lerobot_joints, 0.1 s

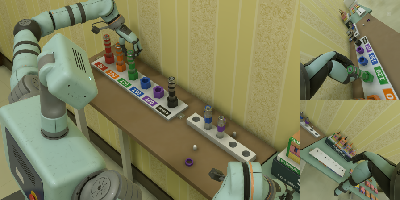R joints 129 134 -83 118 139 -107 47, 317 -470 329, 0 0 -100, 100 0 0, 81, tips 13 -10 103, 18 89 104, 3 90 105. L joints 59 87 -49 81 147 -79 -35, 519 411 122, 0 0 -100, -51 86 0, 19, tips 14 -23 104, 20 -56 106, 5 -54 105. Torso joints 224. Base. Camera -212 -875 1237, 39 63 -67, 82 -57 -5
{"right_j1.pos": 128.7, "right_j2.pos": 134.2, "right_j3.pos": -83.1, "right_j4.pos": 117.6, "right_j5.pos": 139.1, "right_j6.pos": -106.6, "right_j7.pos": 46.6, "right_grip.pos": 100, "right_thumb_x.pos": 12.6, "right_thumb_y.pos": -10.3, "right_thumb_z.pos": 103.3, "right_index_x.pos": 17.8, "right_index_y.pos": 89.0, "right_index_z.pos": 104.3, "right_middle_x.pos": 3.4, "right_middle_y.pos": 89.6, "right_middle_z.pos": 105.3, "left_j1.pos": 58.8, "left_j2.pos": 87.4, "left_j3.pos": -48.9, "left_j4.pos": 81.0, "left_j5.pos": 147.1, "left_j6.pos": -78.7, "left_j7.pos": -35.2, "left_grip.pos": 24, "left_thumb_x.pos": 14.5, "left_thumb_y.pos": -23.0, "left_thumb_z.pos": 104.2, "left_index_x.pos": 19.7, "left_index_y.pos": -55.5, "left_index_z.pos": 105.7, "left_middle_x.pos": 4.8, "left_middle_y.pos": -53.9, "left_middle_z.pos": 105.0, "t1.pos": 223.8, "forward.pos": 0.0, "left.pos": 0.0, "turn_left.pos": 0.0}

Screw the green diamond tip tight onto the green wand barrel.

{"right_j1.pos": 128.8, "right_j2.pos": 134.5, "right_j3.pos": -83.2, "right_j4.pos": 117.7, "right_j5.pos": 139.1, "right_j6.pos": -106.6, "right_j7.pos": 46.5, "right_grip.pos": 100, "right_thumb_x.pos": 12.6, "right_thumb_y.pos": -10.3, "right_thumb_z.pos": 103.3, "right_index_x.pos": 17.8, "right_index_y.pos": 89.0, "right_index_z.pos": 104.3, "right_middle_x.pos": 3.4, "right_middle_y.pos": 89.6, "right_middle_z.pos": 105.3, "left_j1.pos": 63.9, "left_j2.pos": 79.9, "left_j3.pos": -49.4, "left_j4.pos": 69.2, "left_j5.pos": 157.0, "left_j6.pos": -100.7, "left_j7.pos": -46.5, "left_grip.pos": 5, "left_thumb_x.pos": 13.9, "left_thumb_y.pos": -41.8, "left_thumb_z.pos": 98.2, "left_index_x.pos": 18.1, "left_index_y.pos": -44.1, "left_index_z.pos": 102.4, "left_middle_x.pos": 4.5, "left_middle_y.pos": -46.2, "left_middle_z.pos": 101.8, "t1.pos": 224.6, "forward.pos": 0.0, "left.pos": -0.1, "turn_left.pos": 0.0}
